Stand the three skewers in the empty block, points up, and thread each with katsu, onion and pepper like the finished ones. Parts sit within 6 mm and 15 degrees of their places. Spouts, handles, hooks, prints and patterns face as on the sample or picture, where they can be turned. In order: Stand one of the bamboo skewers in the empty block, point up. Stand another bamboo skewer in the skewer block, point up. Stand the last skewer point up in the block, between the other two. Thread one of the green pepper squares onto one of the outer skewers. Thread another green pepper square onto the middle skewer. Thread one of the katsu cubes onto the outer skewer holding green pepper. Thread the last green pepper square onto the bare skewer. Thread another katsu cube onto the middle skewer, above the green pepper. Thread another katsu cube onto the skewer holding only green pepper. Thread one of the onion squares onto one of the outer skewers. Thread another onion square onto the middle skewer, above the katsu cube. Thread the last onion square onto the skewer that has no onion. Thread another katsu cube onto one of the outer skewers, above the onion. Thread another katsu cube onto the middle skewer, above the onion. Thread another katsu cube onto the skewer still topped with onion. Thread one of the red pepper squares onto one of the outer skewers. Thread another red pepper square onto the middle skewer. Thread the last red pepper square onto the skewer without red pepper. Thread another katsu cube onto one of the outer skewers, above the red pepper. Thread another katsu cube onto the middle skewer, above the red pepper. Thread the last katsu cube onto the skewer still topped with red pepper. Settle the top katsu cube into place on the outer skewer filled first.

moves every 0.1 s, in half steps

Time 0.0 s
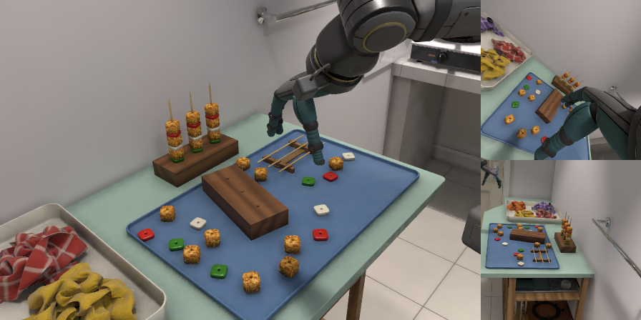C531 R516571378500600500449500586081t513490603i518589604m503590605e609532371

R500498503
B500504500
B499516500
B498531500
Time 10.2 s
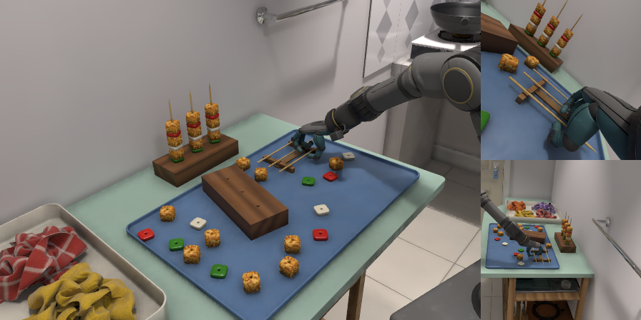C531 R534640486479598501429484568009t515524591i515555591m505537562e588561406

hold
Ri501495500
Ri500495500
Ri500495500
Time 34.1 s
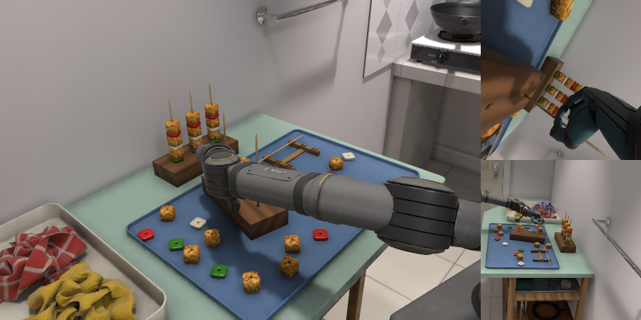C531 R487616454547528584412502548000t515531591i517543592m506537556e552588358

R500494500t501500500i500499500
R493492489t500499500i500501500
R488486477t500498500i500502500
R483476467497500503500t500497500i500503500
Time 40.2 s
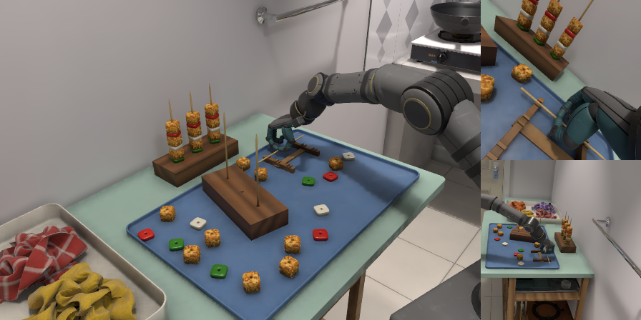C531 R518640493491599490428500569000t515531590i516543592m506537561e577574414

R500496500m500500497
R500490500m500500497
R500482500
R502478501
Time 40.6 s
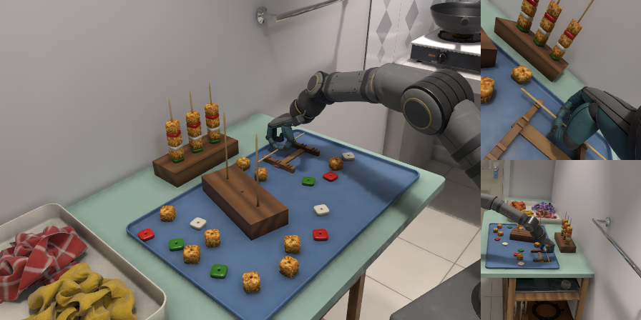C531 R518639493491599490428500569000t515531590i516543592m506537557e577574413

R502478501
R502482501
R500488500t500503499m500500499
hold
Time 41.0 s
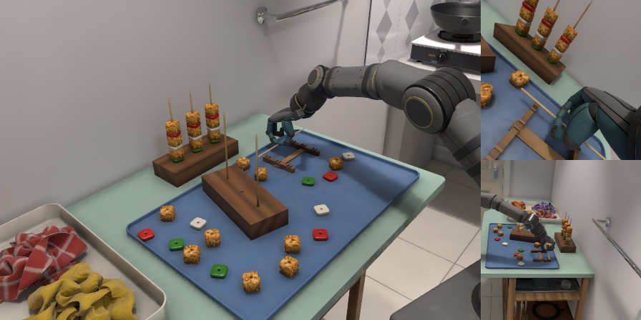C531 R518636493491599490428500569000t515531590i516543592m506537557e577573413

hold
R502498501
hold
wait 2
R495484490504498493500
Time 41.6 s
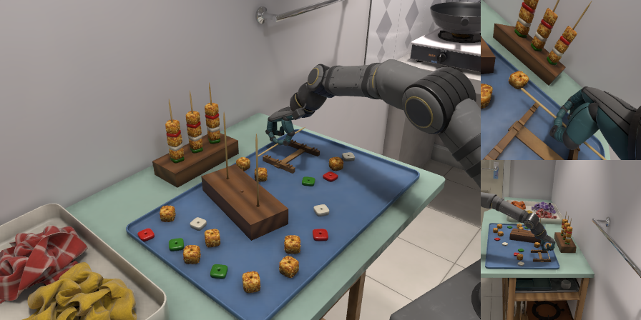C531 R518635493491599490428500569000t515531590i516543592m506537556e577573413

R487468478509498487500
R476442461515496479500
R470426448521496473500
R464410438526496467500
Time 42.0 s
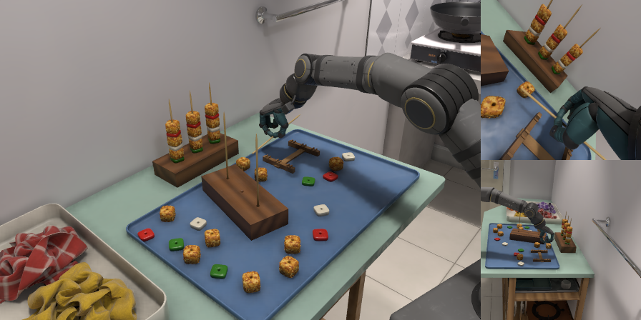C531 R514625486505600500426504568000t515531590i516543592m506537556e574570406

R462406431530496465500e467478419
R463404423533496465500e469482416
R464408419534494466500
R464410416536494467500
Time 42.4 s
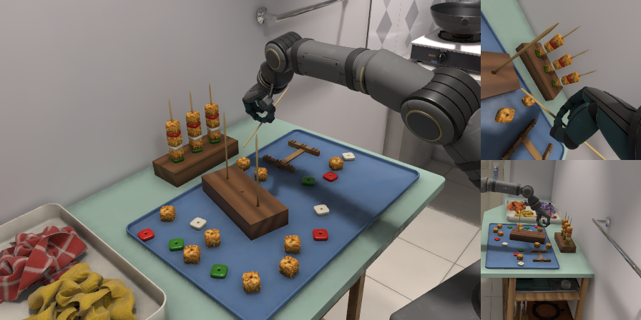C531 R507608473526594521425506566000t515531590i516543592m506537556e569566391

R462416412539496467500
R463422411541498467500
R463432411544498467500
R464446416547498467500
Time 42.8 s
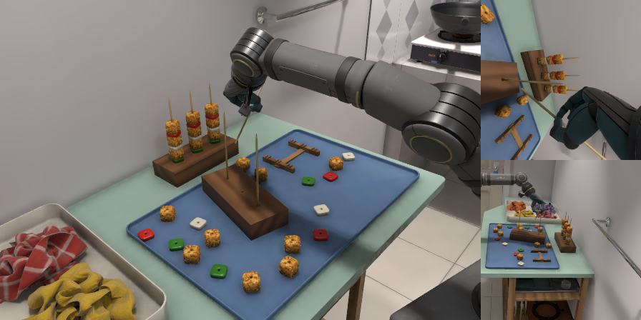C531 R502595459542581541425505566000t515531590i516543592m506537556e565566378

R467462422549500468500
R472484431546502468500
R477504444544502467500
R482530456541502467500
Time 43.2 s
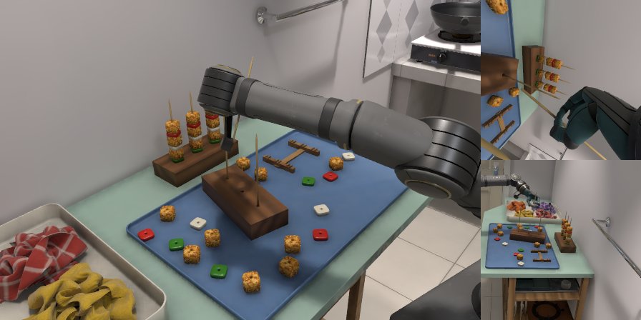C531 R496590446558552563426501567000t515531590i516543592m506537556e559572366

R489552464539502467500
R495574472533502468500
R501586480529502469500e472566455
R503580490521502476500e479560466
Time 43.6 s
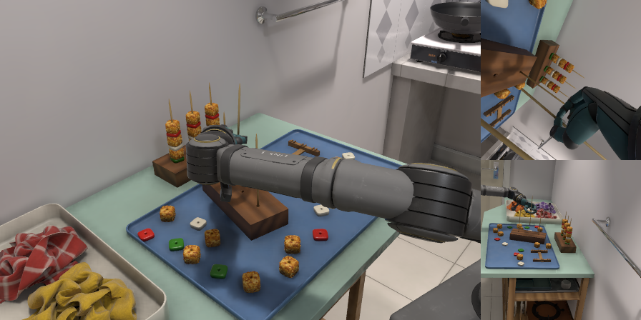C531 R495601441566528570427501568000t515531590i516543592m506537556e554582357

R505562494513502482500
R504534498
R503514500501500496500
hold
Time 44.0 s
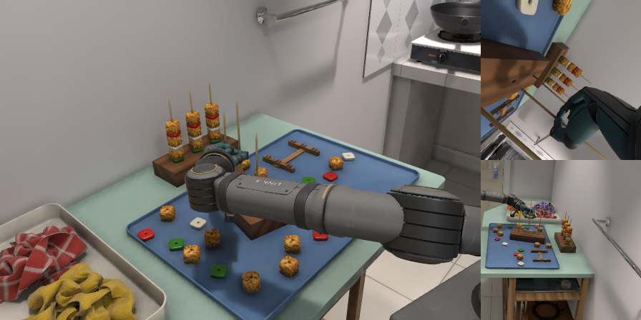C531 R495609440568518571427503569000t515531590i516543592m506537556e553588354

R502500501500500500500
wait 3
R502502504
R500506506499500502500
R500512506
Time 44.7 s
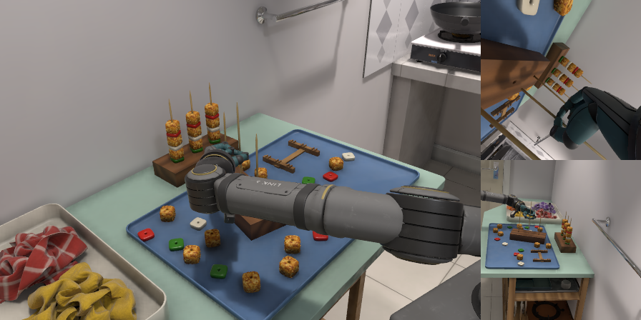C531 R495609441568518571428503569000t515531590i516543592m506537556e552589355

R500514503500500503500
R502514501
R502514501
R502516501
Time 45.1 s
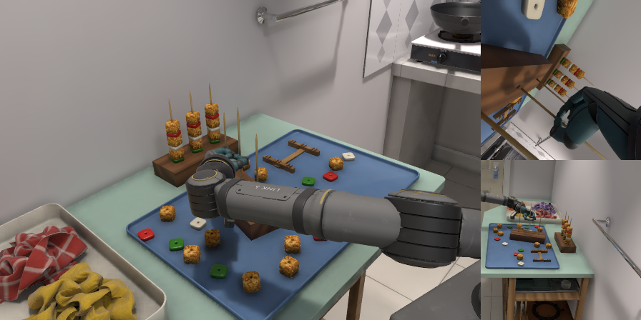C531 R495612441568519571428502569000t515531590i516543592m506537556e552590354

R502518501
R502520501
R502522501
R500522503
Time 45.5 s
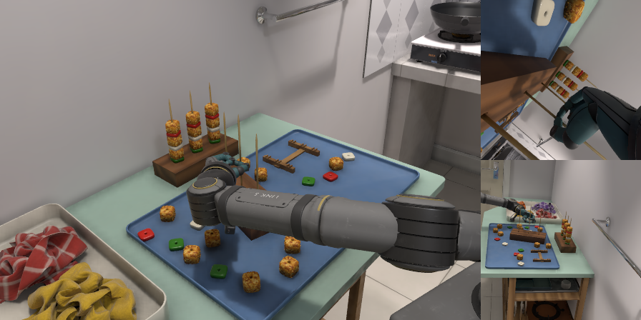C531 R495616441568519571428502569000t515531590i516543592m506537556e552591354

R500522503
R502520501
R502518501
R502512501
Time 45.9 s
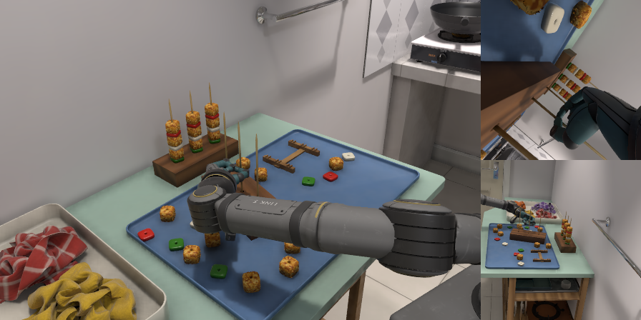C531 R495620441568519571428502569000t515531590i516543592m506537556e551593354

hold
hold
hold
R502498501t500502499i501497499
R500494500t500501500i500499500
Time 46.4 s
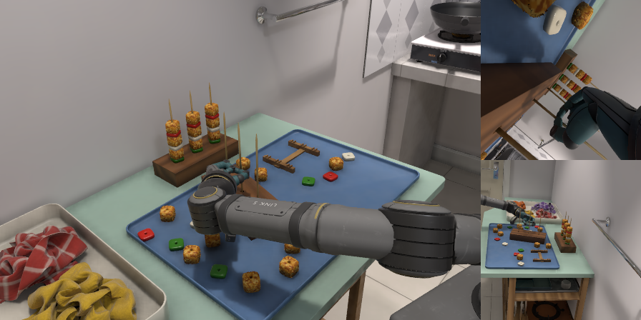C531 R495620441568519571428502569000t515531590i516543592m506537556e551593354

R492492491t500499500i500501500
R483490480t500498500
R471480472496498502500t500497500i500502500
R467464471492496506500t500495500i499508500m500500502
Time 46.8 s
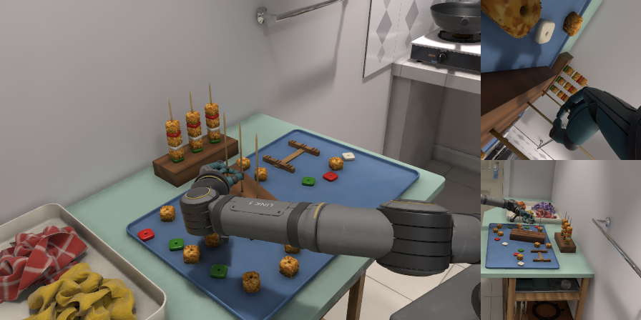C531 R491618437567520571427503568000t515529590i516544592m506537556e551594355

R469436481480494514500t499490500i498513500m500500504
R475410492469490524500t499486500i498517499m500500505
R488386511456486530500t498484502i498518500
R501376527446484535500t499488502
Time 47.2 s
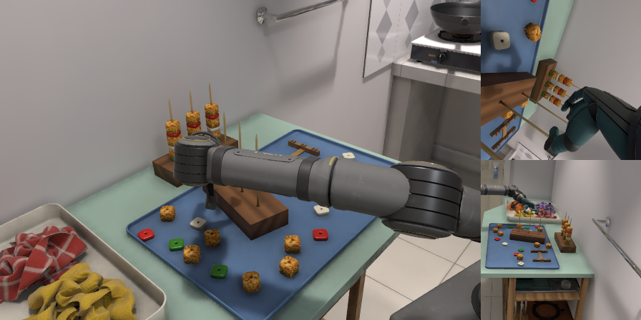C531 R487602436558544569422505563025t513513592i514564592m506537561e553583360

R516382543438482536500t499494500m500500501
R530398552435482536500t500499499
R544424559434484533500t499500499
R554448562437486530500t500500499
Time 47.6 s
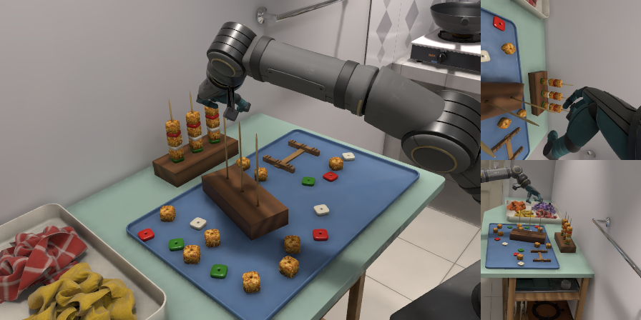C531 R492586445538579548415510551030t513510591i513568592m506536562e563567374

R563480565437488528500
R570506563438488526500
R577538564439490525500
R583560560441492523500
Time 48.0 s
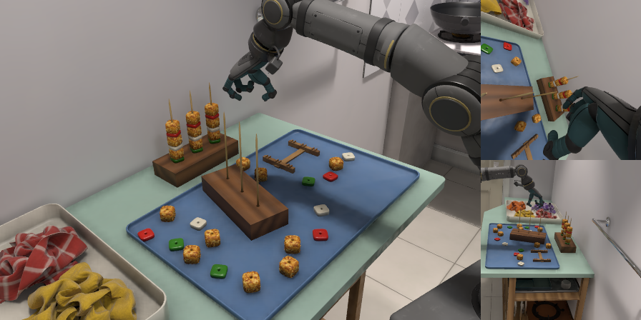C531 R503587453522595520410512541030t513510591i513568592m506536562e574560387

R582582555445494521500
R580594545449494522500e534494540
R574602537455496522500e526500538
R571606531459496520500e519506540
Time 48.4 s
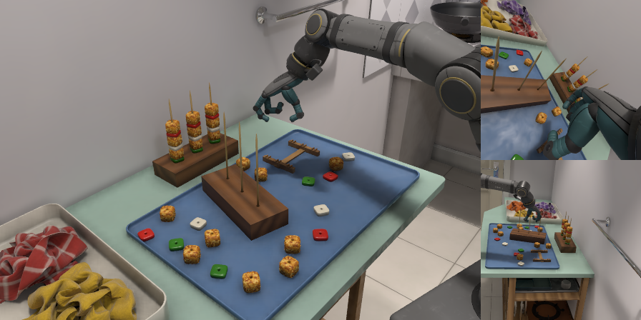C531 R517604461508599489407511534030t513510591i513568592m506536562e581559395

R566608525462496520500
R565612519463496521500
R561608512465496523500
R554600507469496521500
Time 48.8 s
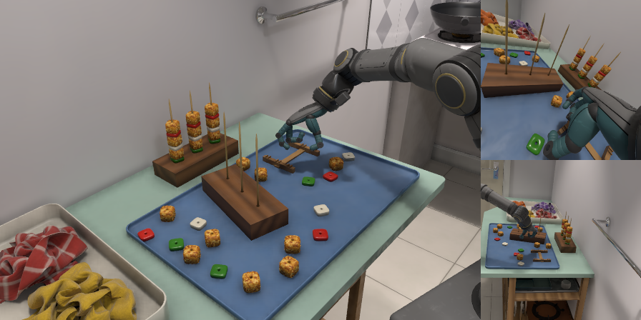C531 R529626463493593464404504529030t513510591i513568592m506536562e584561404

R541578504477496517500
R530556502484498513500
R517530502491498508500
R507512501
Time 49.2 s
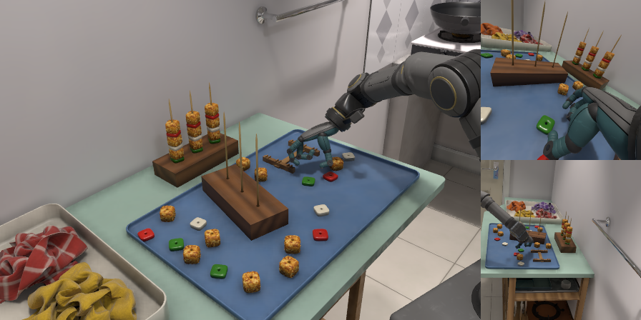C531 R534636463487588455404499527030t513510591i513568592m506536562e586565410

hold
hold
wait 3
R499512489t500505500i500495500
R495524478500502497500
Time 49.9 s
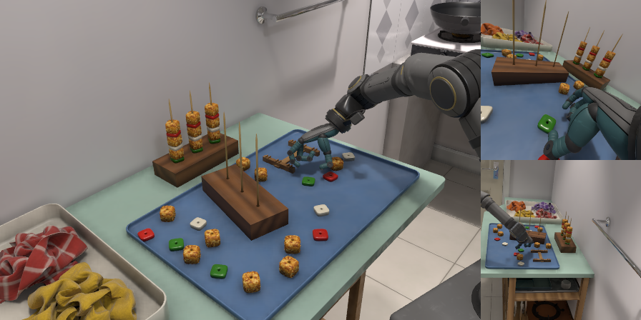C531 R534637462487588455404500527027t513512591i513566592m506536562e586566411

R495536472t501505500i501495500
R494536476t501503500i501495500
R497530485t501502500i501495500
R498518493t500502500i500495500
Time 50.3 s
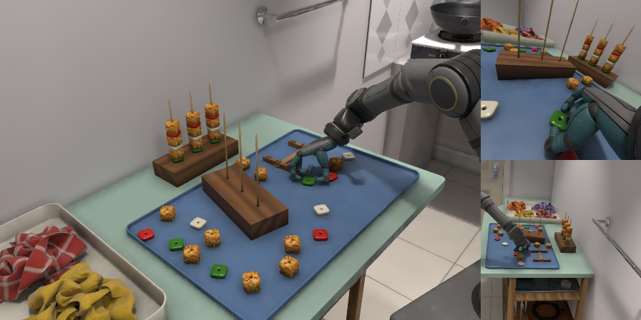C531 R533643458487588455404501528019t514516591i514559592m506536562e585565409

Rt500502500i500495500
R502502501t500503500i500495500
Rt501504500i501495500
Rt500502499i500498499
Rt500504498i501496497m500500498
Rt500506498i501494497m500500497
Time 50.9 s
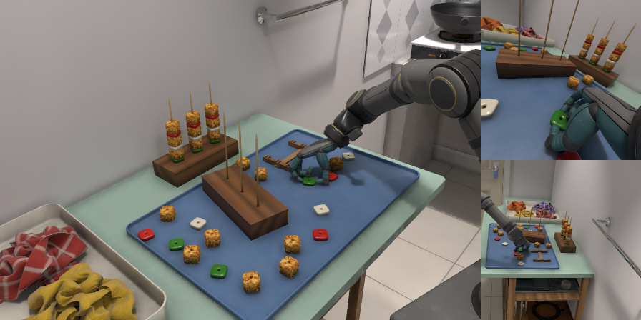C531 R533644458488588455404501528015t514519590i514556591m506537561e585565410

R500500500
Rt500504499m500500497
Rt500502499i501496499
R500496500m500500497
R497484500500502500500
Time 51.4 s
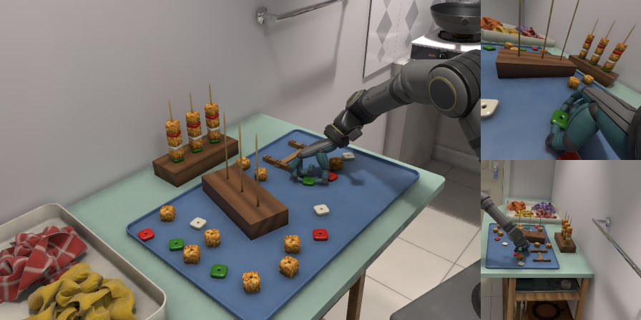C531 R533643458488588455404501528014t514520591i515556592m506537556e585565410

R492466501500506500500m500501498
R477440502500512500500
R463422503500520497500
R445410503498528496500e497476458
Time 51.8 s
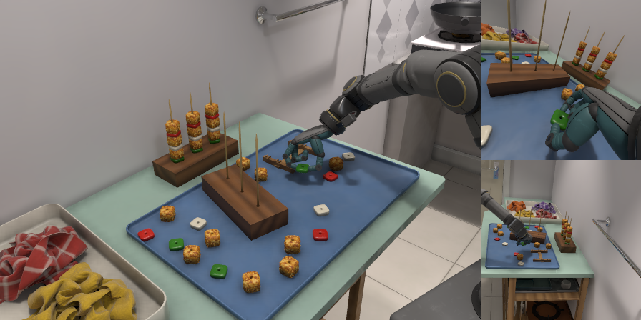C531 R528632459485588456407502536014t514520591i515556592m506538555e586562406

R435406502498534496500e494478455
R425404502500536497500
R423406500500538497500
R421408500500538500500
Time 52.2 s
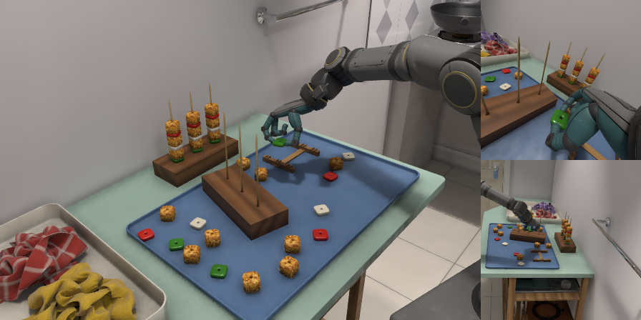C531 R514615459477589460418505557014t514520591i515556592m506538555e584559398

R419410496500538500500
R419410496500540503500
R419412494502540504500
R423416495503538505500i500495498
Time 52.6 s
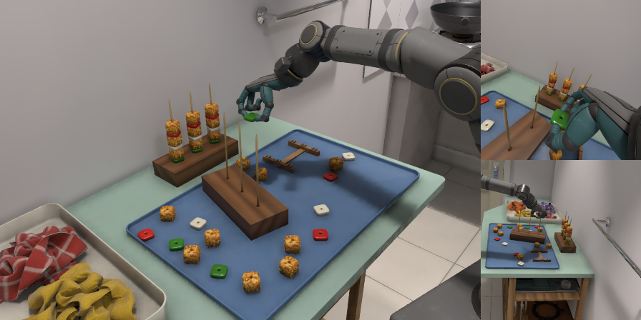C531 R499599459467589467434503575014t514520591i515556592m506538555e581558394

R430424493505534504500t500503499i501494498m500500499
R444440494503528503500i501493498
R461456496502522504500i501494498
R480476499i501493497m500500499
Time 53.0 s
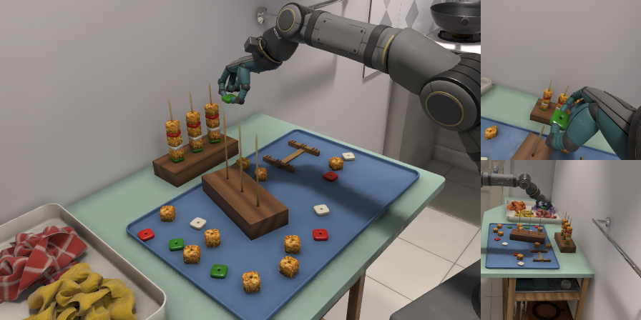C531 R490589458462589474446501584014t514520591i515556592m506538554e575561391

Rt499501499i500496498
hold
Rm500500501
hold
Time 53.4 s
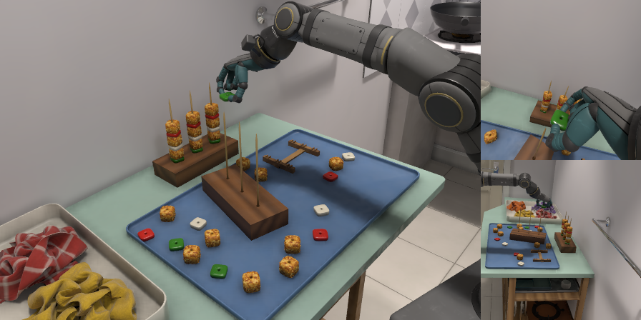C531 R488588458460588475448500585015t514520591i514556592m506538554e575561391

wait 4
R503500503
hold
hold
hold
R498502493t500503499i501495499m500500501
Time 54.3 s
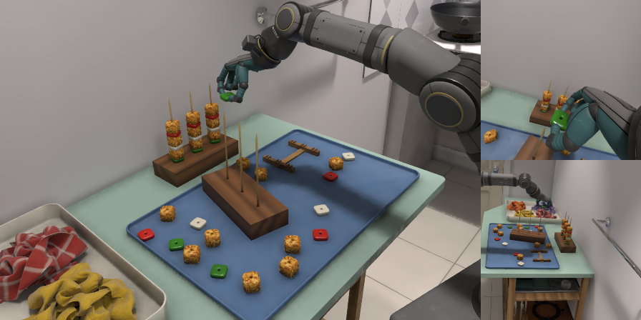C531 R489588458460588475448500585015t514520591i514556592m506538555e575561391

R495504485t500504498i501493498m499500500
R491508479m500500499
R490508478500502500500i501493497m500500498
R493510484
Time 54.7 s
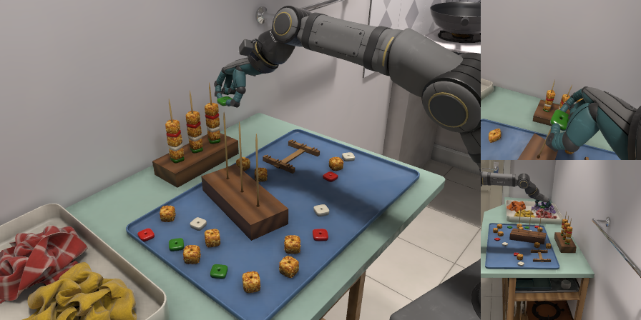C531 R487590455460588475448500586014t514520591i514556592m505538554e575560389

R496510489
R500512497
R500514500
R502518501
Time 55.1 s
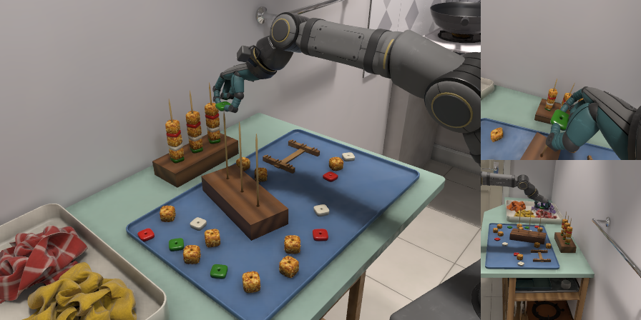C531 R486592454460588476449500586014t514520591i514556592m505538553e575560388

R502520501
R502522501
R502524501
R502526501t499505498i501492497
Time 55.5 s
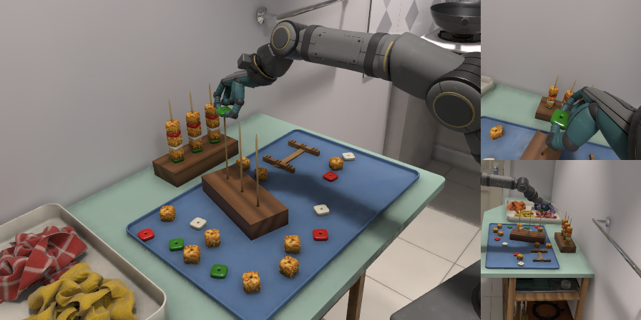C531 R486595453460588476449500586014t515521590i514556591m505538553e576559388

R500524500t499506498i501491497
R500518500t499507497i502490496
Rt499509497i502489495
Rt500510496i502488494
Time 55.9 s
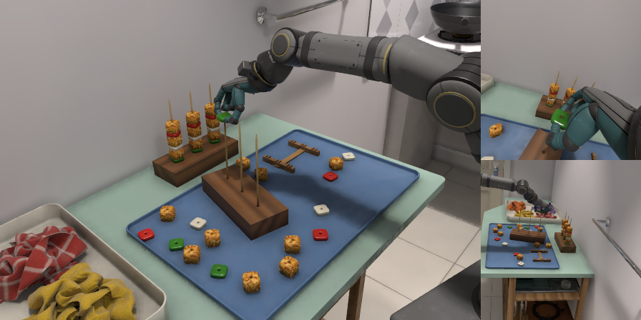C531 R486598453460588476449500586013t514521590i515556591m505538553e576559387

Ri502487494
R502504501
Ri502488495
hold
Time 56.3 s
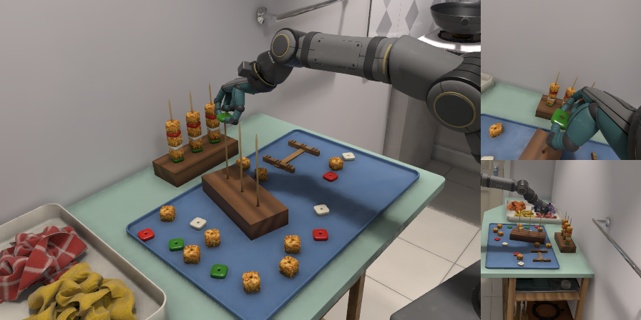C531 R486598453460588476449500586013t514521590i514555591m505538553e576559387

hold
R502500501496500507500
R502496501491500513500
R502496501487500521500
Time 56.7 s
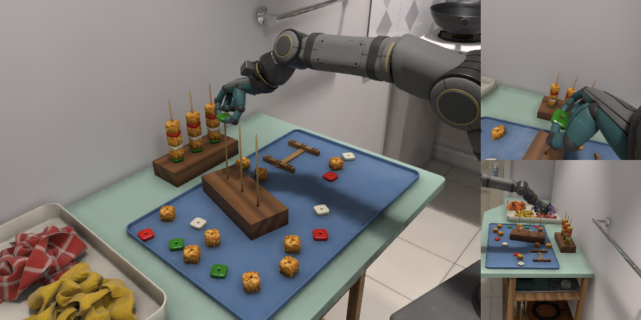C531 R486598453457586474449500586013t514521590i514556591m505538553e577559388

R503498503484500525500e515492507
R502500501485500527500t500506498i502491497
R503500503485500524500t499503498i501494498
R502500501489500519500i501493498
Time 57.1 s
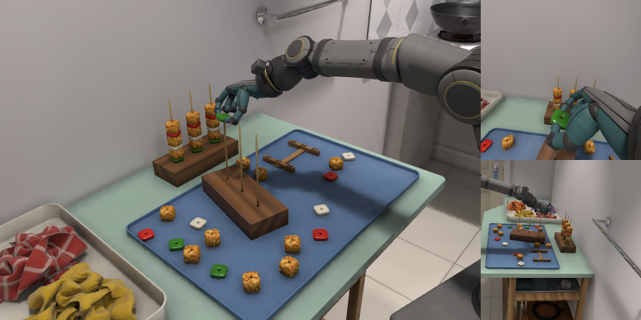C531 R486598453443575466449500586013t514521591i515556592m505538553e580557389

R502506501491500513500
R500522500
R500546497
R498576496t499504498i501491496
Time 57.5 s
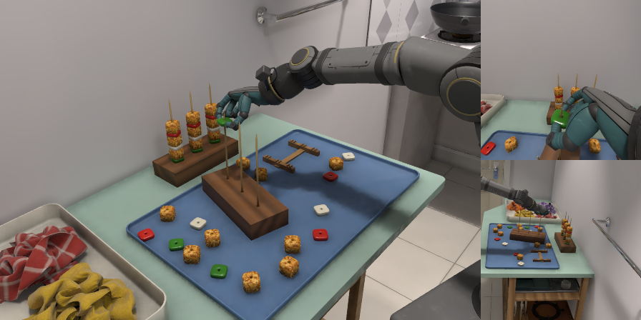C531 R486602453439571464449500586013t515521590i514556592m505538553e581557390

R497596495t499506498i502490496
R497608497t499507497i502489495
R500612500t499508497i502488495
R500610500t499510496i502487494
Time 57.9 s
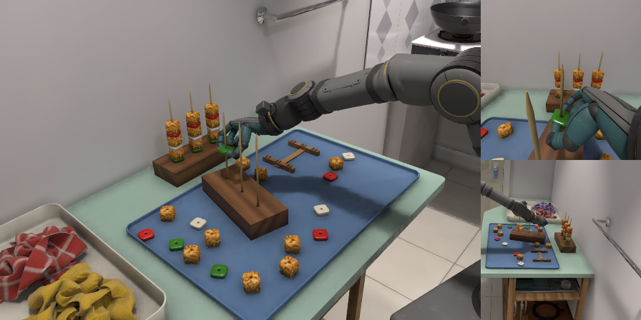C531 R485617452439571464449499586013t515521590i515556591m505538553e579559394

R500602500
R500582500
R500558500i502488495
R502534501
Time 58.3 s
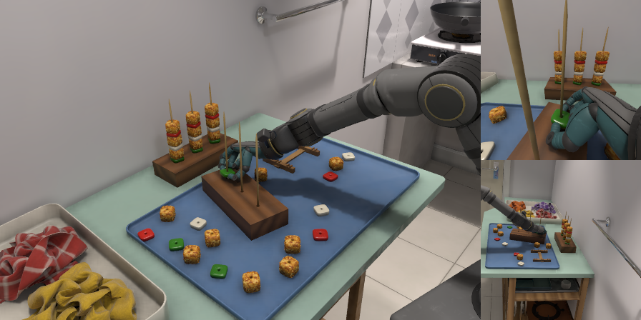C531 R485632452439571464449500586013t515521590i515555591m505538553e576563398

hold
hold
hold
hold
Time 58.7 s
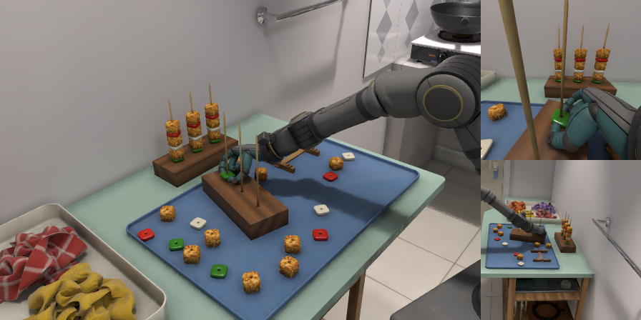C531 R485633452439571464449500586012t515522590i514555591m505538553e576563398

hold
Re517500523
R502504501e531500537
Re539502547
